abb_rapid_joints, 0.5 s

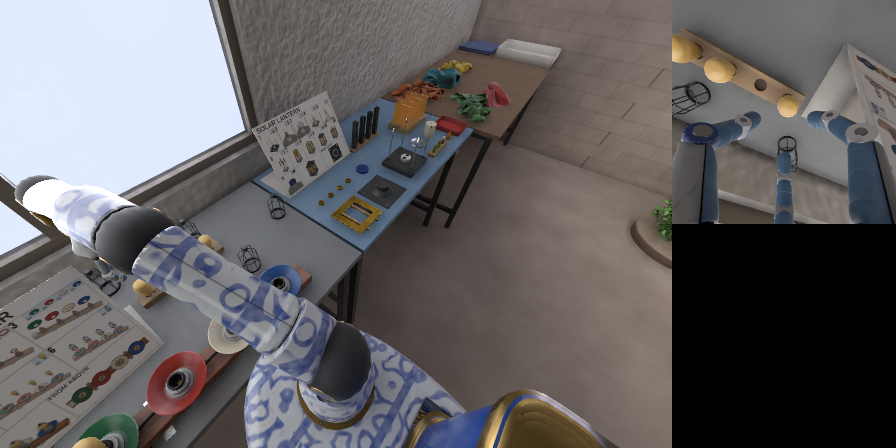R joints -17 56 -9 50 7 74 -78, 665 139 997, 0 -1 -100, 3 100 -1, 60, tips 0 -38 146, 33 19 146, -33 19 146. Torso joints 580. Base. Camera -11 90 1602, 40 -51 -76, -78 -62 0
MoveAbsJ [-16.8,55.9,-8.8,49.9,7.2,74.4,-78.2], vmax, fine, tool0;
g_MoveTo 60.2;
Set_thumb [0.0,-38.2,146.1];
Set_index [33.1,19.1,146.5];
Set_middle [-32.6,19.4,146.2];
Set_torso [580.4];
Set_base [0.0,0.0,0.0];

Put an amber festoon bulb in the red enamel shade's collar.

MoveAbsJ [-16.9,60.5,-8.3,50.6,7.0,68.5,-78.0], vmax, fine, tool0;
g_MoveTo 60.8;
Set_thumb [0.0,-38.3,146.1];
Set_index [33.2,19.0,146.5];
Set_middle [-32.9,19.8,146.1];
Set_base [0.0,-0.1,0.0];
